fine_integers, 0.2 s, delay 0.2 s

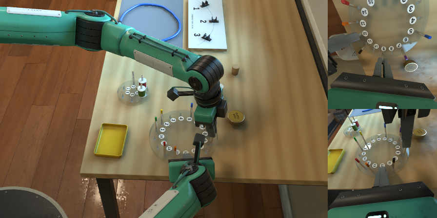R 690 -3 35, 2 79 -61, 100 -2 0, 0. L 767 56 70, 16 -8 -98, 43 90 0, 5. Camera 575 -606 918, 6 67 -74, 100 -9 0
68993,-294,3521,-16942,-16598,-8331,0,76723,5607,7025,6552,28940,-595,485

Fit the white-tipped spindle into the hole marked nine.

68987,-283,2928,-17020,-16658,-8236,8,76832,5569,6823,6553,28966,-606,2186
